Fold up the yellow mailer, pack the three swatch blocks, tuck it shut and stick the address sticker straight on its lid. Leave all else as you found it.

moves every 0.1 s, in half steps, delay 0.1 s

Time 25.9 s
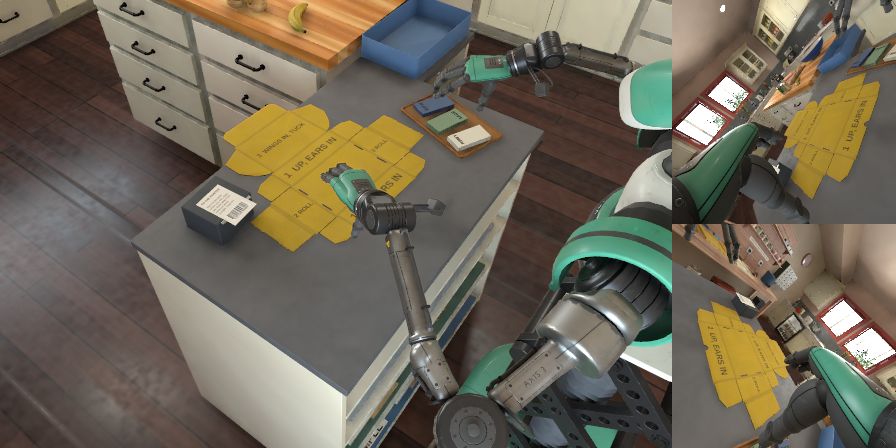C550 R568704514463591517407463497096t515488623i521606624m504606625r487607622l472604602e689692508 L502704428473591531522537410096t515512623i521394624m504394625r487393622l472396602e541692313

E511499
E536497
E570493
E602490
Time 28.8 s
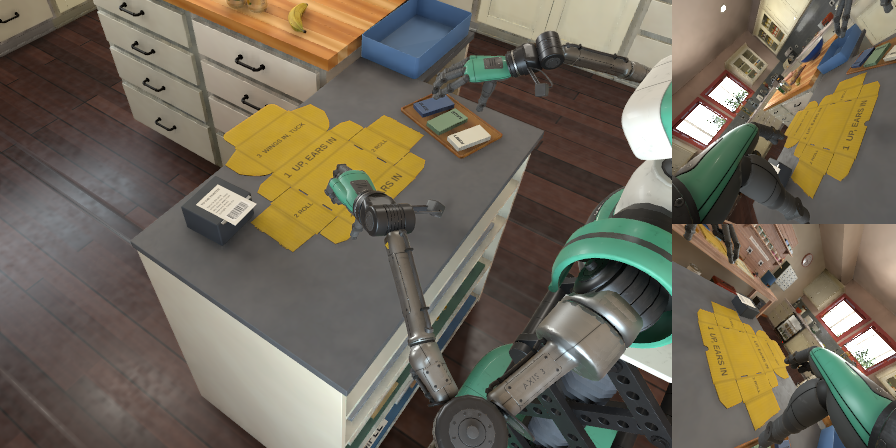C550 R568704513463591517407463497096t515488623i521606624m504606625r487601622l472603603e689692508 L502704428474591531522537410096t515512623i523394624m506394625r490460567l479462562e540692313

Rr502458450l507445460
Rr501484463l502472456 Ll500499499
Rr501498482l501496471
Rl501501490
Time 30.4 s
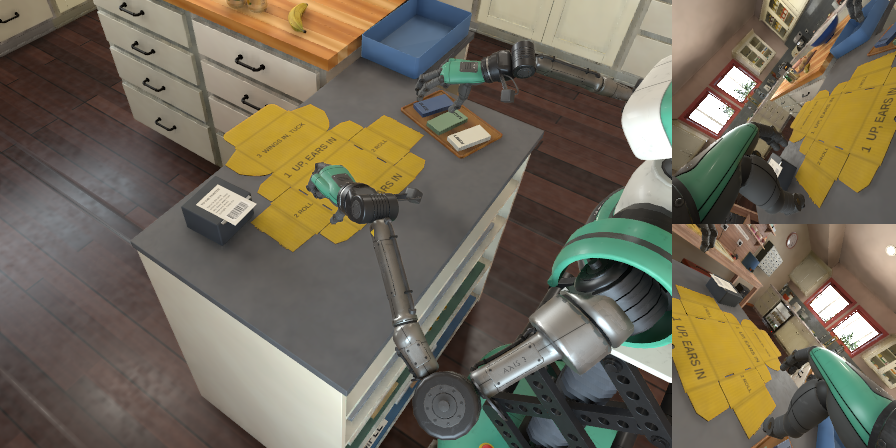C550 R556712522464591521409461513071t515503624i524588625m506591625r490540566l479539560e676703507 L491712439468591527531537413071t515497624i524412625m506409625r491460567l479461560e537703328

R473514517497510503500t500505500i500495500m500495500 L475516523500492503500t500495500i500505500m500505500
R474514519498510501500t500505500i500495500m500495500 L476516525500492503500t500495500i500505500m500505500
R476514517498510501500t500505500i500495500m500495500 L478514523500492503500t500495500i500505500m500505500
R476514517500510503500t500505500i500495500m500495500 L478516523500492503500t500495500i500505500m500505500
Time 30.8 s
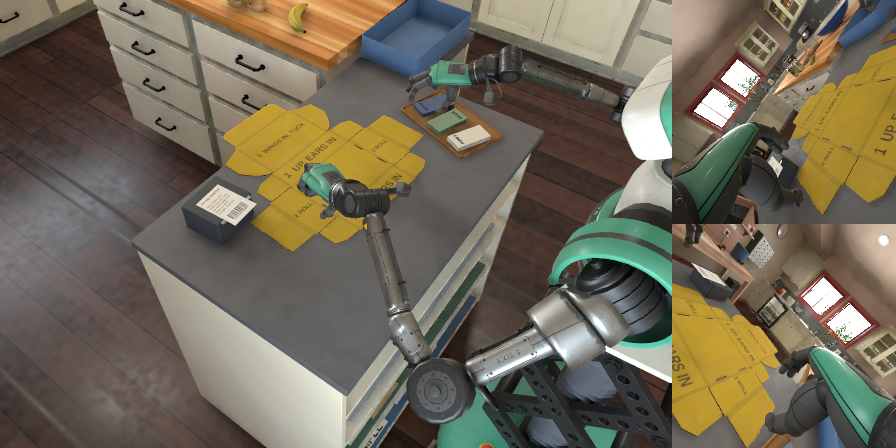C550 R550715526465591522411460521058t515509624i524581625m506585625r490540566l479539560e669706506 L486716445466591525536537414058t515491624i524419625m506415625r491460567l479461560e536706335

R476514517500510503500t500504500i500495500m500495500 L478516523501492502500t500496500i500505500m500505500
R474514516498510501500t500504500i500495500m500495500 L478514523501494502500t500496500i500505500m500505500
R474516516498510501500t500504500i500495500m500495500 L478516523500494503500t500496500i500505500m500505500
R474514519498510501500t500504500i500495500m500495500 L478516523500492503500t500496500i500505500m500505500
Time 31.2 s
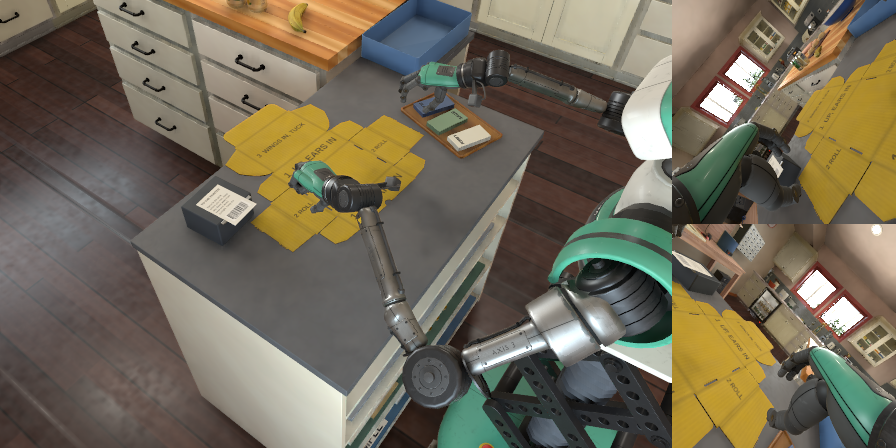C550 R544718530465591523413460528047t515515624i524575626m506578625r490540566l479539560e663709504 L481719450463590523540538417047t515485624i524425626m506422625r491460567l479461560e536708342

R474514519500510503500t500504500i500495500m500495500 L478514523500492503500t500496500i500505500m500505500
R476514517500510503500t500504500i500495500m500495500 L478516523500492503500t500496500i500506500m500505500
R474514516497510503500t500504500i500494500m500495500 L478516523500492503500t500496500i500506500m500505500
R474514516498510501500t500504500i500494500m500495500 L476514525501492502500t500496500i500506500m500505500
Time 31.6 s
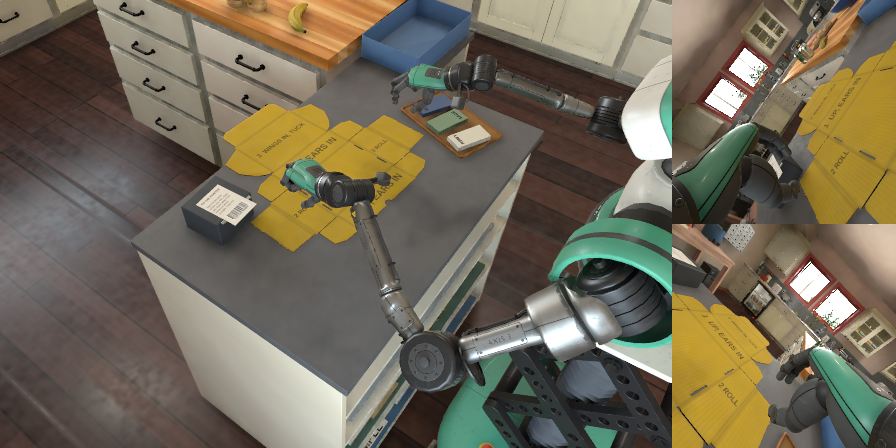C550 R539722534466591525416459535035t515520624i524568626m506572625r490540566l479539560e657712502 L476723455461590520545538419035t515480624i524432626m506428625r491460567l479461560e536710350

R476516517498510501500t500504500i500494500m501495500 L476516525501492502500t500496500i500506500m500505500
R476516517500510503500t500505500i500494500m501495500 L478516523498492501500t500495500i500506500m500505500
R476514517500510503500t499505500i500494500m500495500 L478514523498492501500t500495500i500506500m501505500
R476514517498510501500t499505500i500494500m500495500 L478516523500492503500t499495500i500506500m501505500
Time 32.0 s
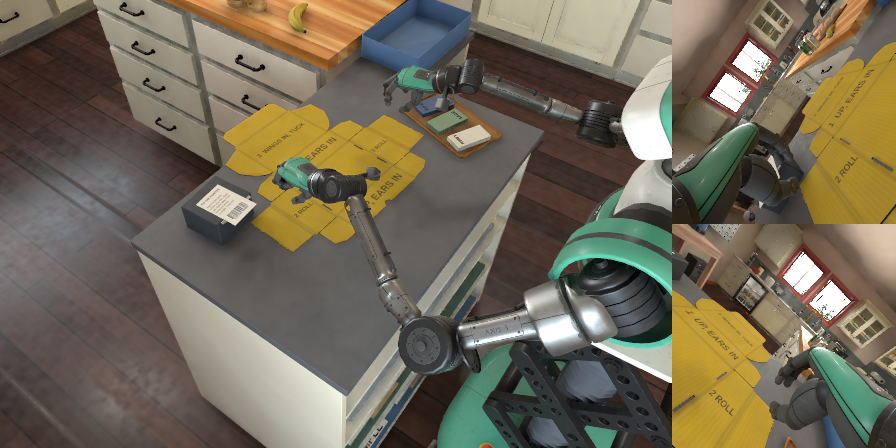C550 R533725538467591526419458541024t516525624i524561626m507566625r490540566l479539560e650713500 L470727460459589518549538422023t516475624i524440626m506435625r491460567l479461560e536711357

R476514517498510501500t500505500i500494500m500495500 L478516523500494503500t499495500i500506500m500505500
R474514516500510503500t500505500i500494500m500495500 L478516523501494502500t500495500i500506500m500505500
R474514516500510503500t500505500m500495500 L478516523501492502500t500495500m500505500
R474516516497510503500t500505500i500497499m500495500 L478514523500492503500t500495500m500505500
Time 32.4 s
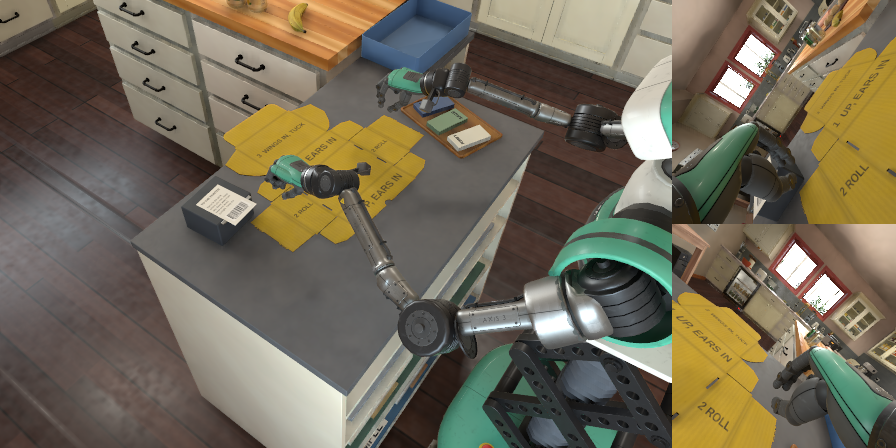C550 R527729542467590528423458548011t515531624i524553626m507559625r490540566l479539560e643713498 L465730466457589515553539424010t515469624i524447626m506441625r491460567l479461560e537710365

R474514519497510503500t500505500m500495500 L478514523500492503500t500495500m500505500
R474514519498510501500t500505500m500494500 L476516525500492503500t500495500m500506500
R474514516498510501500t500505500 L478516523500492503500t500495500
R474514516500510503500t500505500 L478514523500492503500t500494500
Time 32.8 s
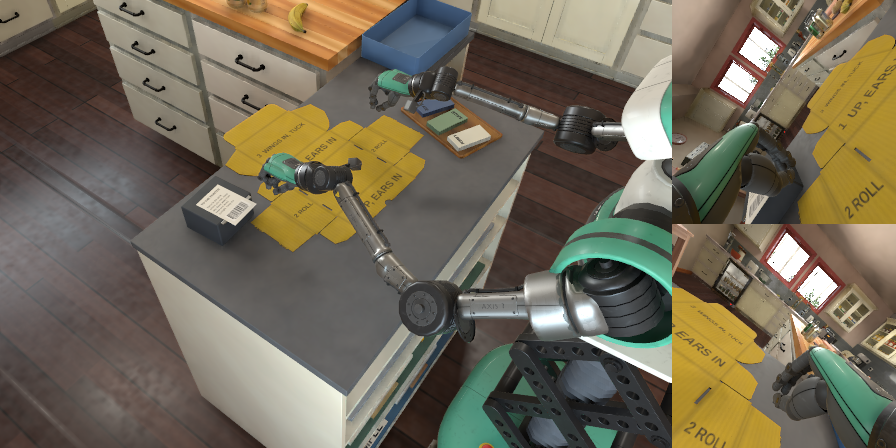C550 R522732546468591528427458554000t515537625i524550625m507553626r490540566l479539560e635712495 L460734471455588512557539427000t515463625i524449626m507447626r491460567l479461560e538708374

R476516517500510503500t500503499m500498499 L478516523500492503500t500497499i500502499m500502499
R476514517498510501500t501513495i498494498m499494497r500501498l500500498 L476516525501492502500t501489496i498506498m499505497r500500498l500500499
R476514517498510501500t503525489i496488495m498488493r500500497l500500497 L478514523501494502500t501485494i498507497m499507496r500500497l501500497
R483508511t502520492i497490496m499491495r500500497l501500497 L487508516498496501500t501491497i499504498m499504498
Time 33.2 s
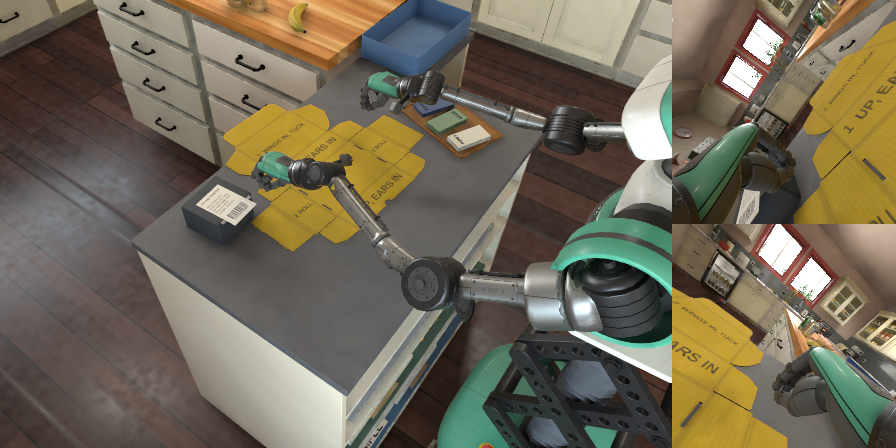C550 R516736550469591529432458560000t515541624i524550625m506550625r490540566l479539559e627710492 L454737476453588510560540431000t515459624i524450625m506450625r491460566l479461559e539704384

Rt501510496i499495498m499496497r500500497l501501497 Lt500498499i500501499m500501499r500500497l501499497
Rt500501499i500499500m498500500r500500497 Lr500500497l500500498
Ri500499500r500500497l500500498 Lr500500497l500500498
Rt500501499m499500500r500501498l500500498 Lr499499498l500500498
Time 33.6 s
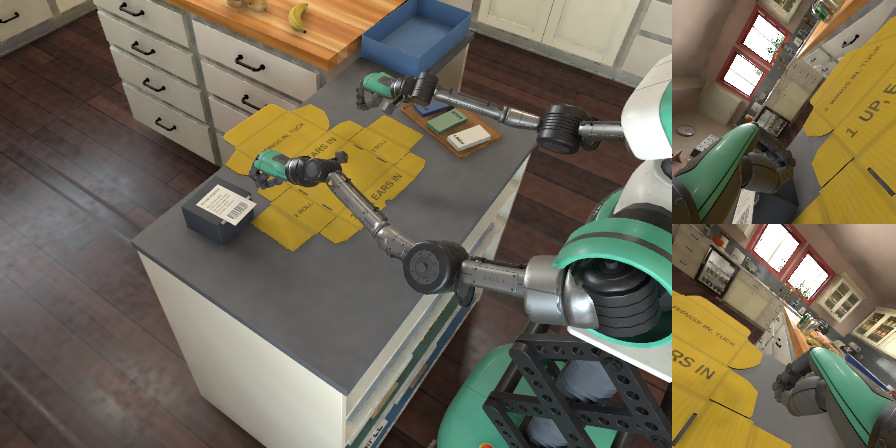C550 R514737552469590530434457562000t516542624i524550625m507549625r490540562l479540555e624708491 L452738478452587508561540432000t515459624i524450625m506450625r491460562l479460556e540701389

Rl500501499 Lm500502500l500499499
R500518500r500502500 L500518500
R502556499r500501500 L499552498501500502500r500499500
R500574497l500500501 L500568497l500500501
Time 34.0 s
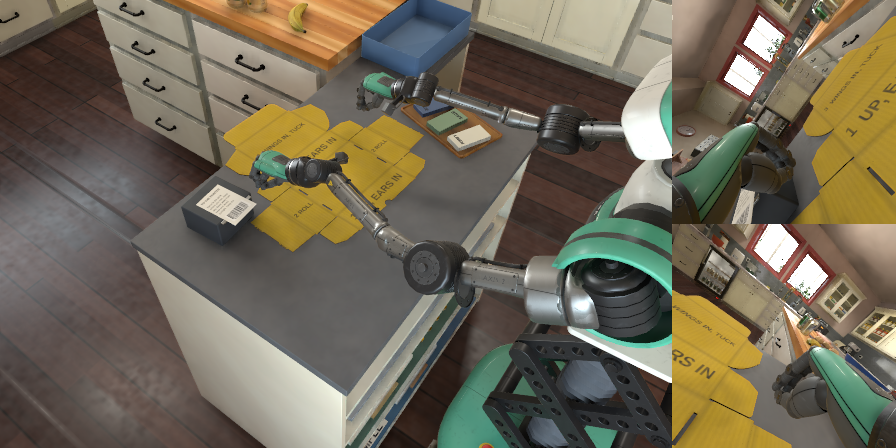C550 R514738552469590530434457562000t515541623i524550626m506550625r490541560l479541554e624709490 L452740478452587508561540432000t515459624i524450625m506450625r490459560l479459554e540701389

R500556497 L502554499
R503528495t501503499m500499499 L507528499
R508510488i499498499 L513512494
R513506474t502512496i498493497m500493497r500500501 L519510479
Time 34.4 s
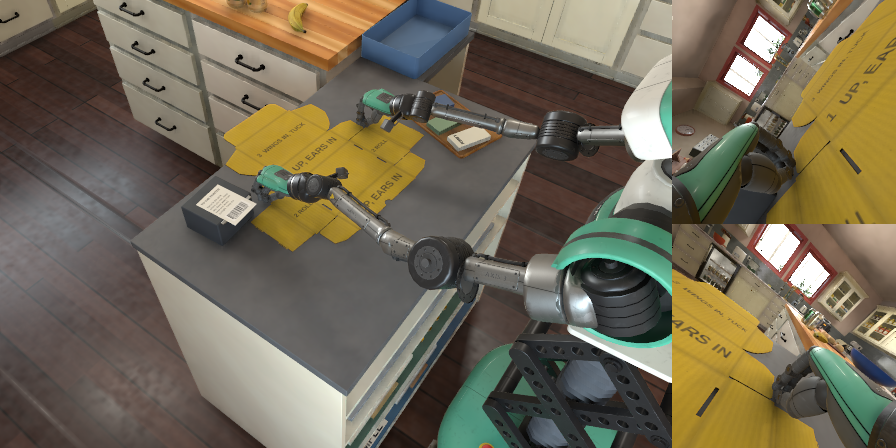C550 R514750551469590530434457562000t515542623i524550626m506550625r490541560l478541555e623711488 L453750478451587509561541432000t515459624i524450625m506450625r490459560l478459555e543703392

R516504456t504524489i496486493m499487493r499500500l501500500e536530499 L517510455
R518504444499502498500t504519491i497489495m499490494r500501497l501501498e540536495 L519510438499502498500
R526502440499504498500t504526486i494487493m498487491e539538491 L525510433499506498500
R530502442499506498500t504528484i493487493m499486491l500500498 L531510433497508497500i499503499e494532407
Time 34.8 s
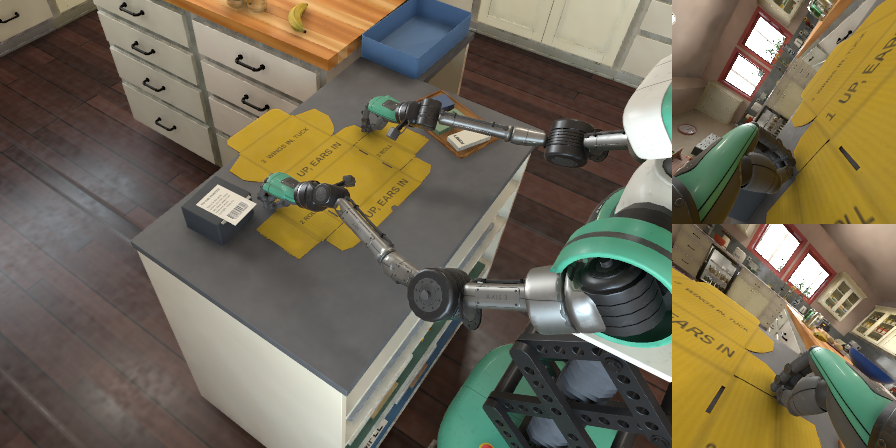C550 R518750543469590530434457562000t516546622i526548624m506548624r490542559l479541554e630717487 L457750470451587510560542432000t515459624i524449625m506450625r490459560l478459555e542712378

R533502445i493486493m499487492r500501498l500500498 L532510435496506498500e497522412
R535502448500504500500t504525485i494484492 L535510438497504500500
R538502448500506500500t504525485 L540510441499504498500
R538502448 L543510442
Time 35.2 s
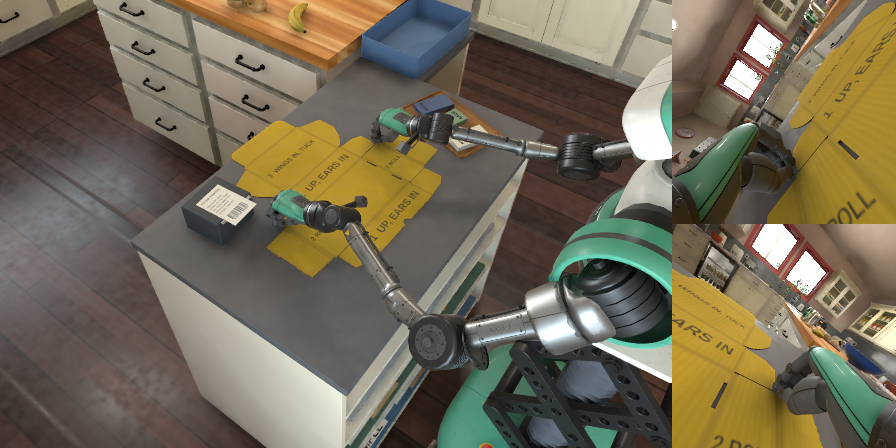C550 R525750530470590531437457564000t516549621i524550625m505547623r490543556l478541551e639725484 L464750457451587512557542429000t515458624i524448626m506450625r490459560l478459555e542718359

R538502448500502497500 L543510442
R539502450500502497500 L543510442
R539502453t503523487i495484493m499489494r499501499l500501499 L541510443496498498500
R539502453t502515491i497489495m499493496r499501498l500501498e538514492 L541510443496496498500
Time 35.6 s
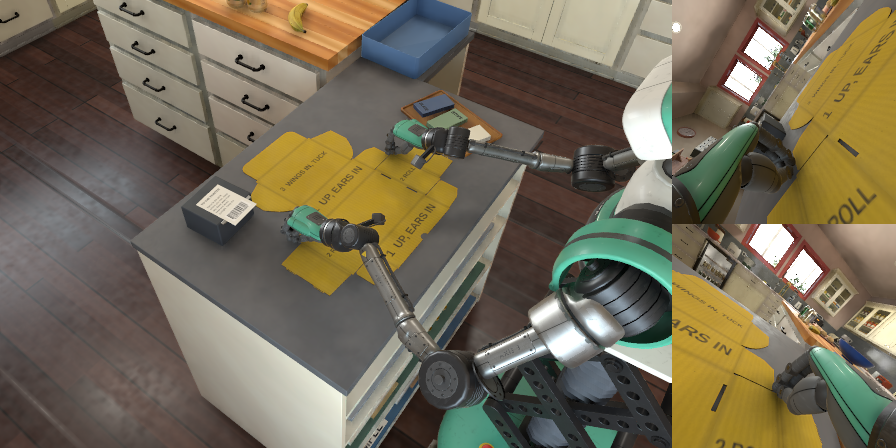C550 R533750519471590532438457566000t516549621i524550625m505547623r490543556l478541551e647730480 L474750445452587513556542429000t515458623i524448626m506450625r490459560l478459555e545721344

R536502450499498498500t500507496i498493498m499496499e539512494 L540510441497494497500e516494438
R535502448499496498500t499498500i499498500m500501501r500501498l500501498e536510491 L539510440497494497500
R532502448500494500500t499493501i499500500m502502502r500501500l500501500 L537510438496494498500
R530502445500494500500t499494501i500499500r500499502l501499502 L536510437496494498500
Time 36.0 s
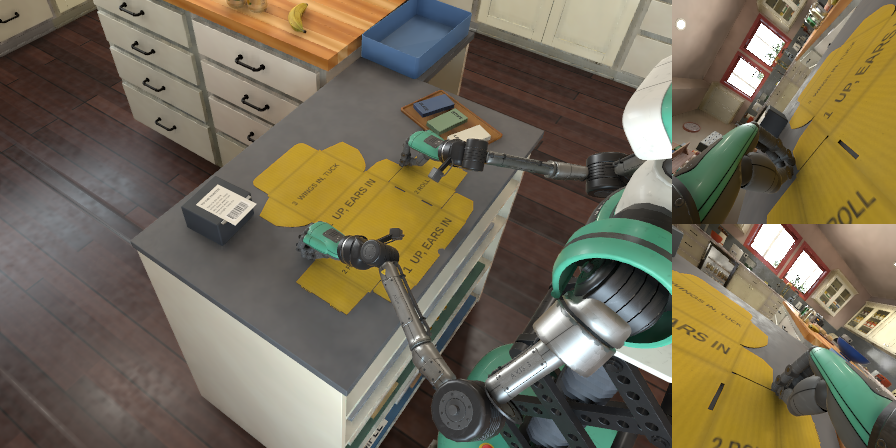C550 R542750508471590531437457565000t515549621i525550626m504546623r490544554l478543549e656733478 L482750433452587512559542431000t515458623i524448626m506450625r490459560l478459555e549720331

R526502443499492498500t498495501i500501500m501503502r500498504l501498504 L533510437496494498500
R520502439499492498500m500504502r500498504l501498504 L531510436496492498500
R517502439499492498500t498496501r500499503 L529510435497492497500
R515502439500492500500i500499500m500502502l501499502 L529510435497494497500
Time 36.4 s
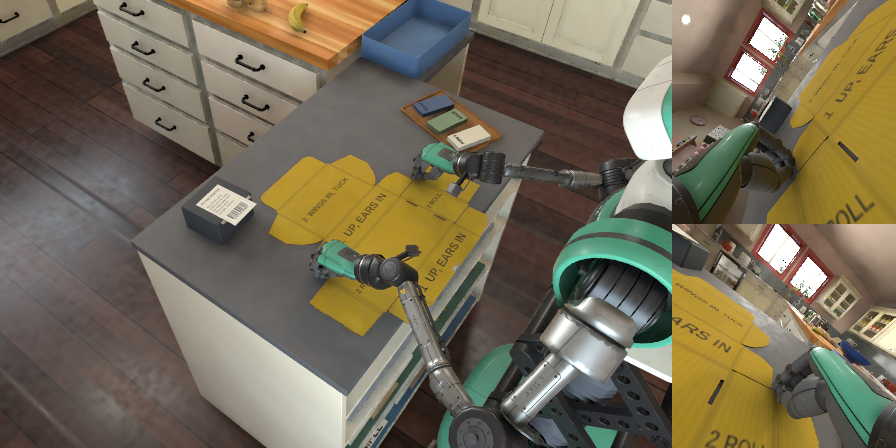C550 R548750496469590530434457562000t516546621i525551626m505546624r490542558l478541553e662735475 L489750420451587509562542434000t515458623i524448626m506450625r490459560l478459555e554717318

R513502440500492500500m500502502r500500501e515506490 L529510435496494498500
R511502450499492498500 L525510449496494498500
R504502473r500500501 L514510473
Rm499504502
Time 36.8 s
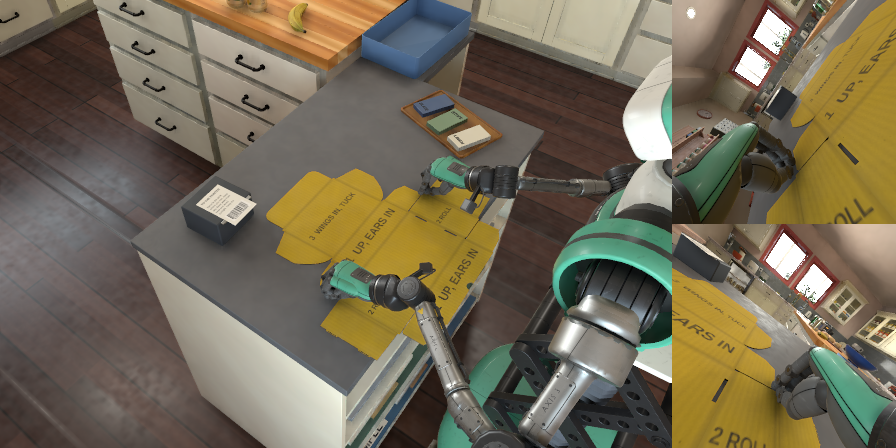C550 R551750483468590528430457558000t516545621i526551626m505546624r490542560l479540554e666737473 L495750407451587507565541436000t515458623i524448626m506450625r490459560l478459555e558710306

R497504503500500500500m499503502
Rt498496501
R498502501
R497492505t498494501i500501500m500505502l500500501 L497496500t500501501i500501500m500498500
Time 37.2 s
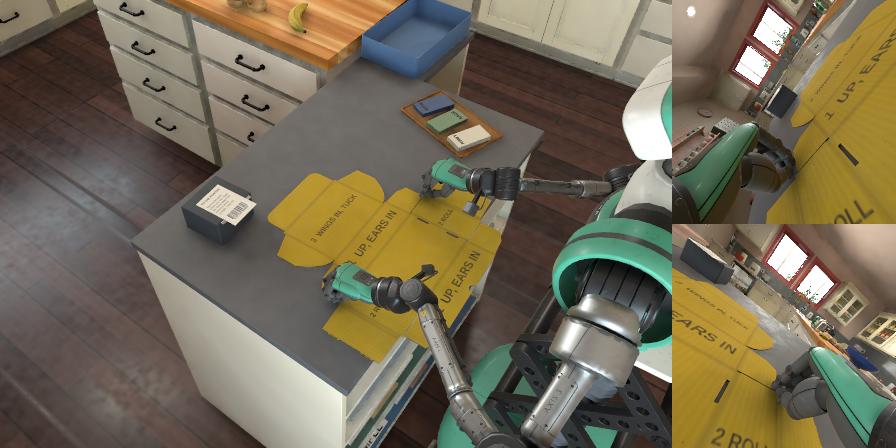C550 R551750482467590528430457557000t516545621i526551626m504545624r490542560l479540555e666737472 L496750406451587506565541436000t515458623i524448626m506450625r490459560l478459555e558709306

R492468512t498486502i501510502m499513503r500500502l500500502 L490468500499500498500t499520504i503481503m501483503r500500502l500500501e483478498
R492446512499500498500t499476502i502519503m500524503r500498503l500500503 L485440504502500499500t499544502i502458502m502456503r500501505l500500502e475468497
R497438503499498498500t500477501i501525501m501525501r500499504l500500503 L489432509505500493500t500548498i500456499m500449499r500501505e473468499
R504448489496494493500i501520499m501518499r500499503 L493444514510500487500t501534495i497467495r500501503l500500502e478476502
